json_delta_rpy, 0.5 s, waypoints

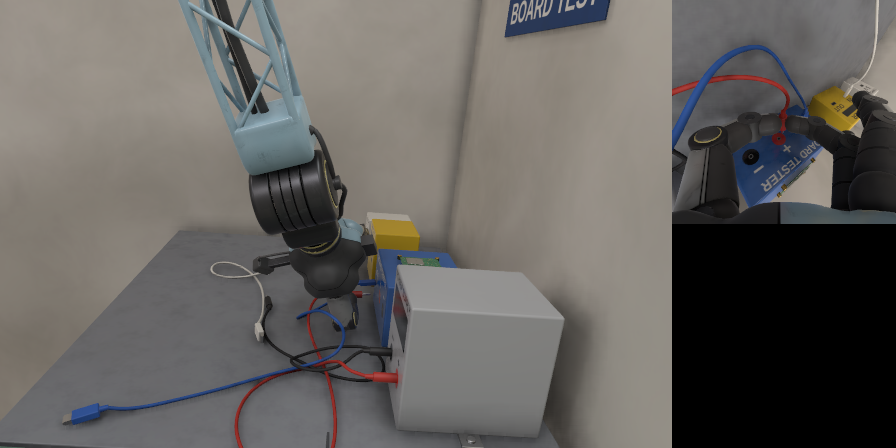R 852 -162 47, 60 38 -71, 34 69 65, 3, tips 0 -15 158, 30 94 176, 0 11 160, -30 94 176. Camera 413 -744 378, 55 79 -29, 83 -55 7

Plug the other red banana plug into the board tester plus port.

{"arm": {"position": {"x": 6.6, "y": -4.3, "z": -1.1}, "rotation": {"roll": 4.5, "pitch": -1.2, "yaw": -5.2}, "grip": 0.00, "thumb": {"thumb_x": 0.0, "thumb_y": 6.5, "thumb_z": -4.0}, "index": {"index_x": 0.0, "index_y": -0.1, "index_z": 0.0}, "middle": {"middle_x": 0.0, "middle_y": -9.5, "middle_z": -5.5}, "ring": {"ring_x": 0.0, "ring_y": -1.6, "ring_z": 1.1}}}
